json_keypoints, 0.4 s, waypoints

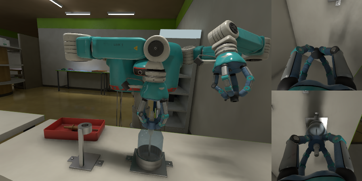R 491 -34 142, -1 0 -100, -52 85 0, 39, tips 0 -26 123, 27 0 123, 0 26 123, -27 0 123. L 525 188 244, 50 -9 -86, -74 -56 -38, 23, tips 0 17 123, 18 0 122, 0 -19 122, -19 0 122. Base. Camera 863 -124 309, -98 9 -19, 8 100 5
{"right": {"points": [491.7, -33.8, 261.8, 506.6, -59.2, 141.8, 475.5, -8.8, 141.9], "thumb": [0.0, -26.4, 122.9], "index": [26.7, 0.0, 122.8], "middle": [0.0, 26.2, 123.2], "ring": [-27.3, 0.0, 122.9]}, "left": {"points": [465.0, 198.9, 346.9, 509.4, 176.1, 235.6, 541.4, 200.1, 251.8], "thumb": [0.0, 17.4, 122.6], "index": [18.1, 0.0, 122.3], "middle": [0.0, -19.1, 122.3], "ring": [-18.6, 0.0, 122.2]}, "base": [0.0, 0.0, 0.000]}

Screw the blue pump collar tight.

{"right": {"points": [492.1, -33.0, 263.5, 501.5, -50.0, 143.5, 481.1, -16.3, 143.6], "thumb": [0.0, -4.1, 112.2], "index": [-3.4, 0.0, 107.0], "middle": [0.0, -4.4, 106.4], "ring": [2.8, 0.0, 107.1]}, "left": {"points": [464.9, 198.8, 346.8, 514.9, 180.2, 238.4, 535.8, 195.8, 249.0], "thumb": [1.0, 2.4, 114.6], "index": [-3.9, -5.0, 109.3], "middle": [3.0, 5.9, 107.2], "ring": [2.4, -5.0, 110.2]}}
